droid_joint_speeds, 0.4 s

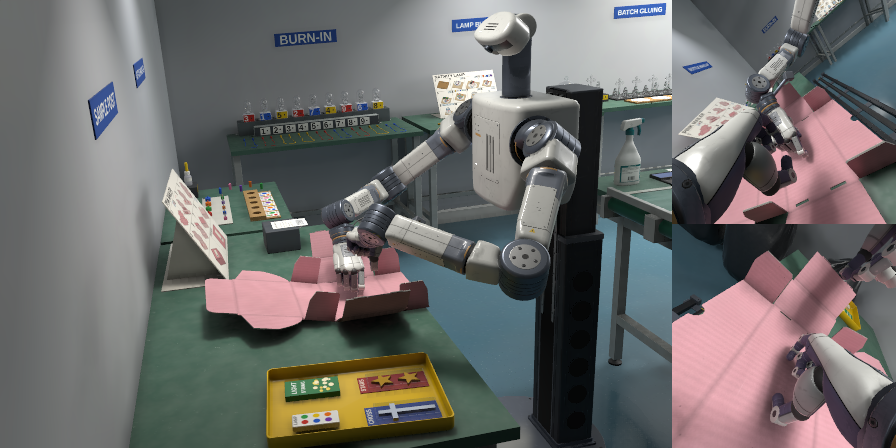R joints 46 28 -63 91 77 -63 -44, 491 -20 805, 1 1 -100, -1 100 1, 36, tips 14 12 111, 15 83 113, 6 43 74, -10 41 66, -22 39 59. L joints 41 44 -43 104 101 -66 -52, 475 95 935, 0 -31 -95, -1 95 -31, 9, tips 18 -29 107, 18 -64 107, 6 -43 74, -10 -40 66, -21 -39 60. Torso joints 702. Base. Camera 815 1592 1544, -16 -94 -31, -98 19 -7

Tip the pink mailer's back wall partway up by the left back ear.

[0.00, 0.00, 0.00, 0.00, 0.00, 0.00, 0.00, 0.58, 0.000, 0.000, 0.000, -0.002, -0.004, 0.004, 0.000, 0.000, 0.000, 0.000, 0.000, 0.000, 0.000, 0.000, 0.000, 0.41, -0.45, -0.04, -0.98, 0.04, -0.28, -0.41, 0.90, 0.000, 0.000, 0.000, 0.000, 0.000, 0.000, 0.000, 0.000, 0.000, 0.000, 0.000, 0.000, 0.000, 0.000, 0.000, -0.001, 0.000, 0.000, 0.000]
